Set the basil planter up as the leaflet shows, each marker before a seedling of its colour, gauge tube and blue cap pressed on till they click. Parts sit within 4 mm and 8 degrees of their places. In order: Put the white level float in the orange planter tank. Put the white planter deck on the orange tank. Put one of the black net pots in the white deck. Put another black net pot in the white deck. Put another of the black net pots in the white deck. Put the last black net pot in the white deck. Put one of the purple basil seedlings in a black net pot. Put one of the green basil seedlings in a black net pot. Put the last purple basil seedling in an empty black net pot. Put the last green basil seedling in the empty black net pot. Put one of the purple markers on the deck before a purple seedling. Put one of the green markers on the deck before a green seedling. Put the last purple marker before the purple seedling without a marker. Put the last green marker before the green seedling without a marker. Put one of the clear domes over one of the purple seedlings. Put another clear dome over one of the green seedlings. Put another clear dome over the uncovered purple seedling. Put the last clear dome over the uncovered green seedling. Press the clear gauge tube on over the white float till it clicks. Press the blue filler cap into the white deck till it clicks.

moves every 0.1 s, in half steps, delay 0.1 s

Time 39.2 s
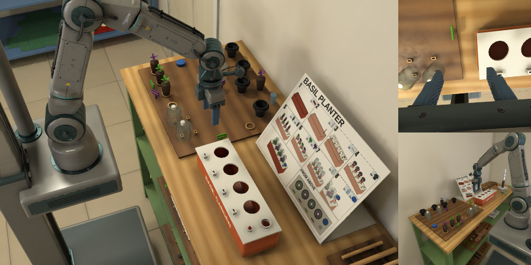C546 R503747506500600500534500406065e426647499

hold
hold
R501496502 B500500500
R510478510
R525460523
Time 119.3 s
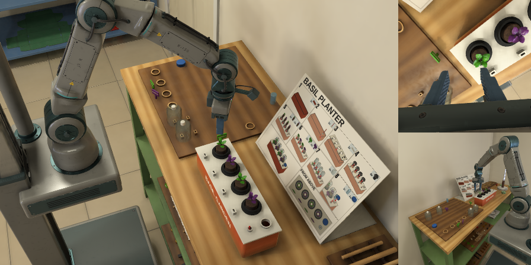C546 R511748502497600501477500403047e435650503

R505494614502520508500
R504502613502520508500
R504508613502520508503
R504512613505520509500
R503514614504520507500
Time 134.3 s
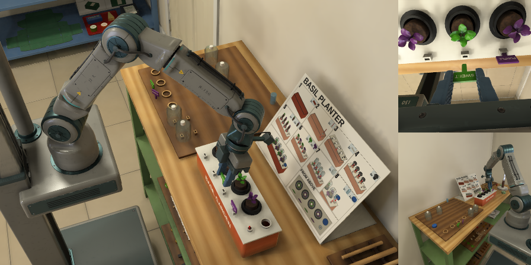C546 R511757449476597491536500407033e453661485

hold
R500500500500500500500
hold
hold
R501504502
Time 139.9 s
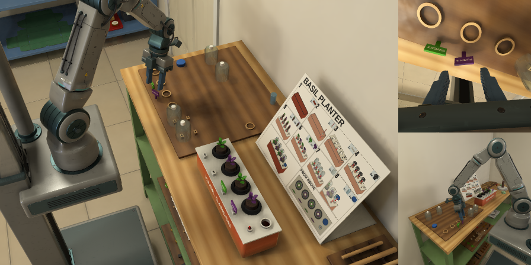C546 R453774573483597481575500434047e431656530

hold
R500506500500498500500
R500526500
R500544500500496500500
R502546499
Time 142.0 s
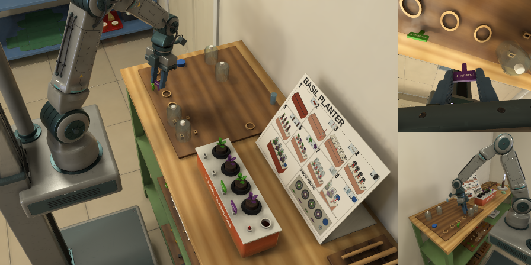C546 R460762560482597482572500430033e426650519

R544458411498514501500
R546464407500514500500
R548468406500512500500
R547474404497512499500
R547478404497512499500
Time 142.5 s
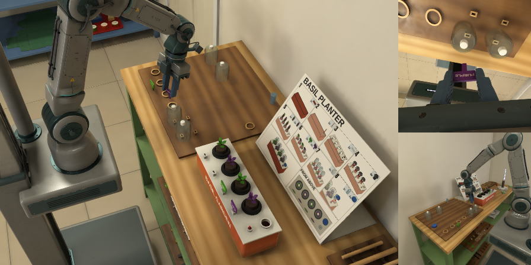C546 R471753535480597484563501422033e422646508

R547482404500514500500
R546484403500514500500
R548488402500512500500
R549490403497512499500
R549494403497514499500
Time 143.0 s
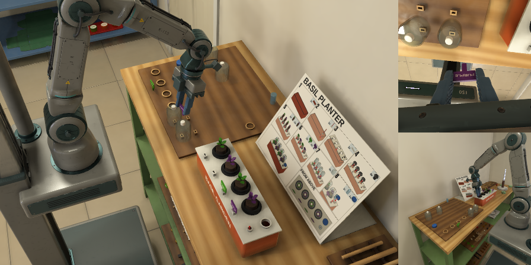C546 R483749510478597487553501415033e424646501

R549496403500514500500
R548500402500512500500
R548504402499512498500
R548508402499512498500
R547514404500514500500
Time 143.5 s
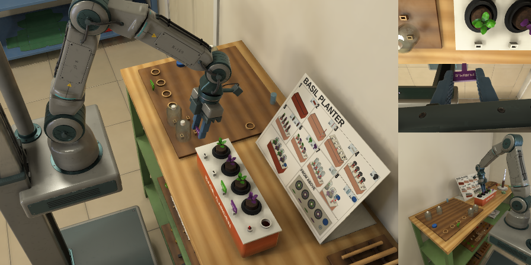C546 R496749484477597490543501410033e433649496

R546526407498514501500
R540536417497510499500
R526542444499504498500
R514538471
R505522493
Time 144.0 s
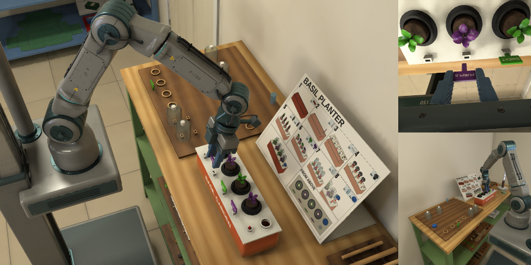C546 R504758466476597491536500407033e446656491

hold
hold
hold
R500502500
R500506500
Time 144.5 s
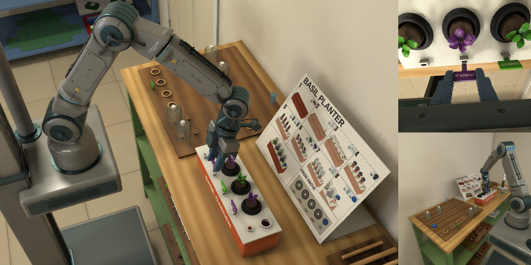C546 R504759466476597491536500407033e446656491

R500510500501500502500
R500512500
R500512500
R499512498
R500512500
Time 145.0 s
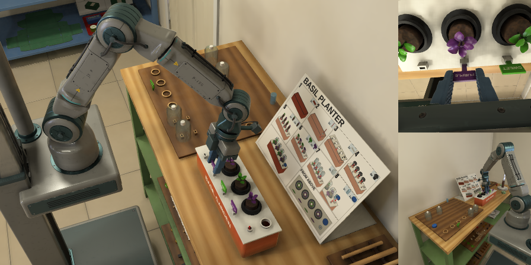C546 R504761466475596491536501407033e448657491

R500512500
R498510501
hold
R500500500
hold
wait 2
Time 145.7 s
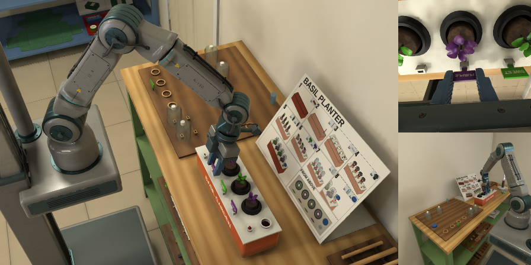C546 R504763466475596491536501407033e449658491

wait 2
R500500500500500500514
R500500500498500501511
R500498500
R498476504
R494448510
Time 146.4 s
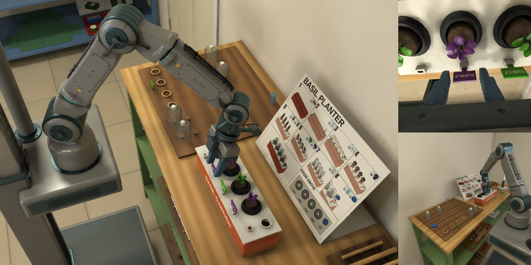C546 R504762466475596490536500407044e448657491

R482440538
R467450572
R455466595500498500500
R452478601
R453488603500498500500
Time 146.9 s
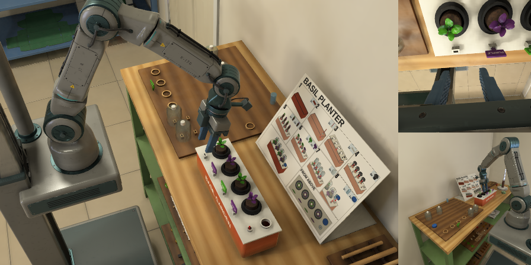C546 R495750484476596490537500407044e435650497

R453494603
R453496603503498501500
R451498604503498501500
R451502604500498500500
R451506604500496500503
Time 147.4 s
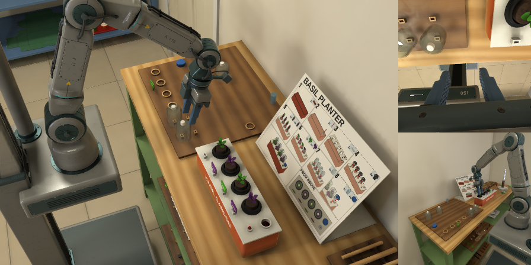C546 R483750512476597490539500408044e425646502

R451508604
R453510603
R452512601500498500500
R452514601
R452516601503498501500
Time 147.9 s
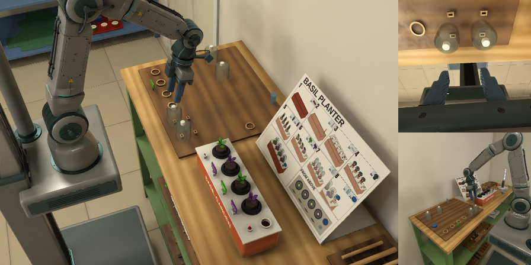C546 R471752539476597489541499409047e422646509

R453518603503498501500
R453522603500498500500
R453526600500498500500
R452532598
R453536596503498501500
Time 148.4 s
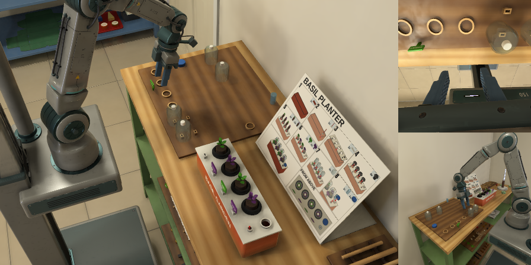C546 R458759565476596488542499409047e426650520

R457544594502496499500
R460554587
R469558563
R482552538
R494534513
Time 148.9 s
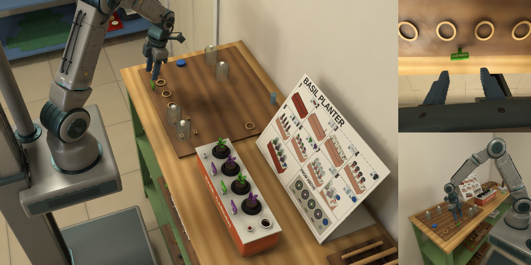C546 R450772585477597488544499410047e431658534

hold
R500502500
hold
hold
R502518499
R501540497
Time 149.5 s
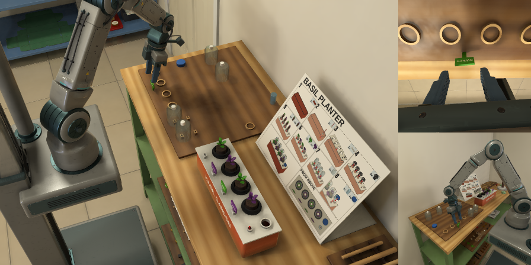C546 R449774585477597489544500410047e432659536

R499548498
R500538500
R500522500
hold
R500502500
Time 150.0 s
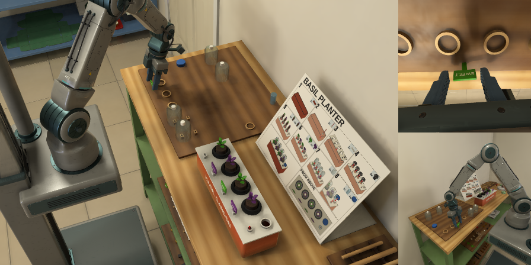C546 R450783585477597489544500410047e435663539

R500500500500500500482
hold
hold
hold
R500498500500500500494
R502478499
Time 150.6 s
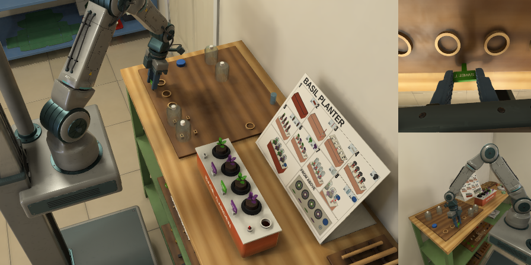C546 R449783585477597489544500410033e435663539

R502452496
R509428479
R520414459
R531418437500502500500
R538430421
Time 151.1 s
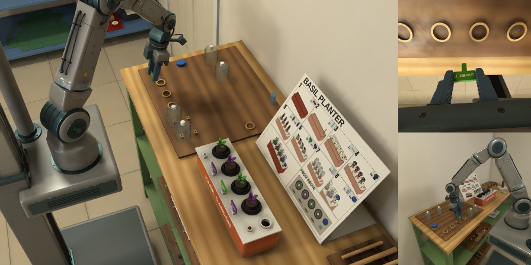C546 R453766577477597489543500410033e429654527

R542444412499504503500
R546452407
R549460403498502501500
R548466402499502498500
R548474402
